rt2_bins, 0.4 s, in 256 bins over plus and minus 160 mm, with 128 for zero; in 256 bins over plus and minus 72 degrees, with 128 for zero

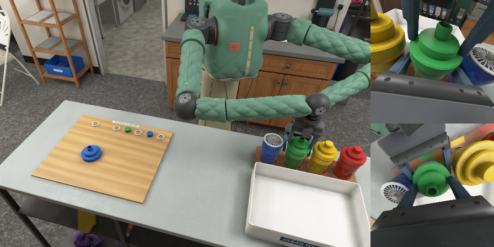R 767 78 173, 0 0 -100, 56 83 0, 78. L 764 79 116, 84 -43 -33, -45 -89 1, 92. Base. Camera 1441 -554 987, -73 14 -67, 18 98 1

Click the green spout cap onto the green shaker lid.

0 127 128 138 128 128 128 75 128 128 128 128 128 128 41 128 128 128
